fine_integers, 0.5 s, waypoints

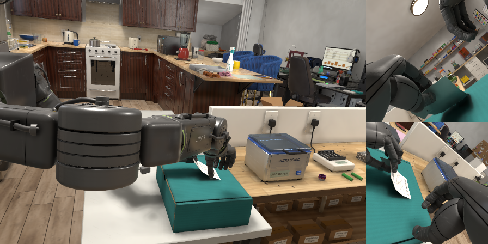R 600 -110 957, 14 15 -98, 66 72 20, 30, tips 12 18 104, 18 60 105, 3 61 105, -11 61 102, -23 63 92. L 582 12 927, 80 -2 -60, -60 2 -80, 0, tips 13 -36 103, 18 -44 105, 3 -46 105, -10 -41 101, -23 -42 92. Base. Camera 310 -720 1302, 28 91 -31, 96 -27 9
60030,-11046,95659,11100,28465,2947,2966,1215,1827,10412,1750,6042,10490,332,6064,10466,-1058,6132,10214,-2318,6293,9185,58221,1223,92683,-16425,16869,-8474,0,1261,-3638,10284,1767,-4429,10496,289,-4603,10465,-1014,-4060,10094,-2317,-4162,9191,0,0,0

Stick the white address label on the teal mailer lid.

60033,-11017,95603,11197,28383,2953,2975,1296,1843,10366,1747,6048,10488,327,5993,10506,-1061,6200,10212,-2322,6274,9186,57170,1198,89921,-16358,16813,-8531,23,1382,-4572,9896,1690,-3567,10122,322,-4247,10294,-985,-4122,10144,-2311,-4243,9187,9,-28,2
